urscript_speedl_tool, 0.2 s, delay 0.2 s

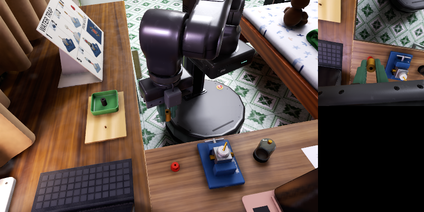R -3 409 330, 0 100 0, 92 0 40, 17. Camera 1335, -5 75 66, 100 6 0

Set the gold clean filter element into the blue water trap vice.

speedl(in_tool([-0.195, 0.160, 0.003, 0.00, 0.01, -0.42]), a=5)
rq_move(255)
